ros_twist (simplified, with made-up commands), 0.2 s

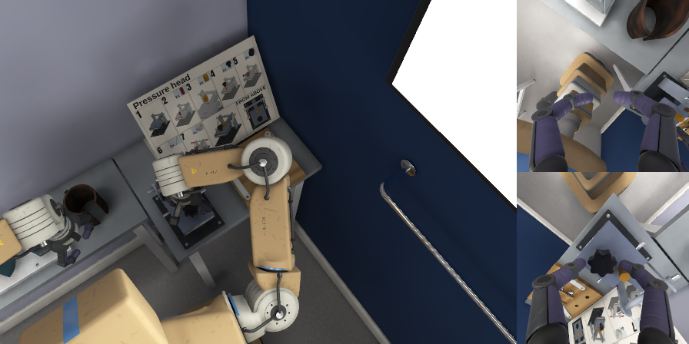R 367 -203 965, 0 0 -100, 63 78 0, 51, tips 0 -34 146, 0 33 146. L 366 75 1025, 0 0 -100, 70 -71 0, 27, tips 0 22 130, 0 -21 131. Base. Camera -68 -207 2080, 37 -17 -91, -42 -91 0

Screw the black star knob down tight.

right_twist: {linear: {x: 0.002, y: 0.000, z: -0.003}, angular: {x: 0.01, y: 0.00, z: 2.18}}
right_gripper: {position: 0.052}
right_thumb: {thumb_x: 0.000, thumb_y: 0.000, thumb_z: 0.000}
right_index: {index_x: 0.000, index_y: 0.000, index_z: 0.000}
left_twist: {linear: {x: 0.000, y: 0.000, z: 0.000}, angular: {x: 0.00, y: 0.00, z: 0.00}}
left_gripper: {position: 0.027}
left_thumb: {thumb_x: 0.000, thumb_y: 0.000, thumb_z: 0.000}
left_index: {index_x: 0.000, index_y: 0.000, index_z: 0.000}
cmd_vel: {linear: {x: 0.000, y: 0.000}, angular: {z: 0.00}}
